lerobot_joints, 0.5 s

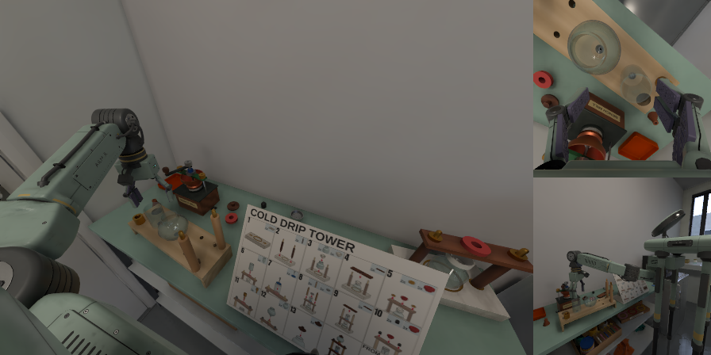R joints -103 104 80 70 -101 -104 -4, 459 553 960, 0 -1 -100, -57 82 -1, 90. Torso joints 599. Base. Camera 235 39 1346, 73 36 -57, 44 -90 0
{"j1.pos": -103.2, "j2.pos": 104.4, "j3.pos": 80.3, "j4.pos": 69.5, "j5.pos": -100.9, "j6.pos": -104.4, "j7.pos": -3.6, "grip.pos": 75, "t1.pos": 599.4, "forward.pos": 0.0, "left.pos": 0.0, "turn_left.pos": 0.0}

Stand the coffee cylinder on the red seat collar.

{"j1.pos": -102.5, "j2.pos": 104.0, "j3.pos": 80.7, "j4.pos": 65.5, "j5.pos": -99.2, "j6.pos": -104.0, "j7.pos": -2.8, "grip.pos": 75, "t1.pos": 599.5, "forward.pos": -0.2, "left.pos": -0.1, "turn_left.pos": 0.0}
